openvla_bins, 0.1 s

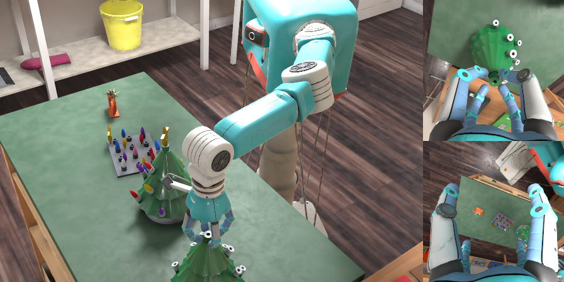R -92 -551 1480, -1 79 62, 17 61 -77, 126, tips 0 -73 123, 72 0 123, 0 72 123, -72 0 123. L -6 186 992, 0 79 61, -33 -58 75, 27, tips 0 20 123, 20 0 123, 0 -20 123, -20 0 123. Base. Camera 970, 1 -79 -62

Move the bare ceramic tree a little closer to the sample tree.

128 128 128 128 128 128 255 128 128 128 128 128 128 128 128 128 128 128 128 128 129 129 128 128 128 37 128 126 128 127 128 128 128 129 128 129 128 128 128 128 128
